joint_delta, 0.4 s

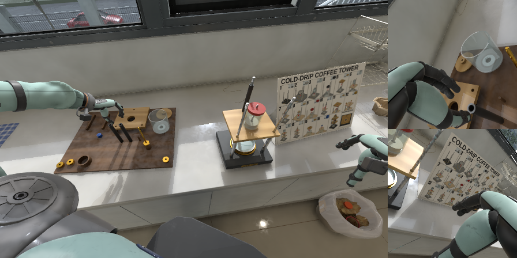R joints 64 84 -44 143 95 -99 107, 398 -226 1054, 0 0 -100, 100 0 0, 81, tips 13 -10 103, 18 89 104, 3 90 105. L joints 59 117 -86 111 120 -22 -9, 389 501 954, 0 0 -100, -98 18 0, 30, tips 13 -18 105, 20 -60 106, 5 -61 106. Torso joints 262. Base. Head 22 45. Camera 122 31 1384, 58 27 -77, 37 -93 -4

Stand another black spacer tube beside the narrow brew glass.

Rt500500500 L481471486485478540491499t500500500i500500500m500500500 B500500500
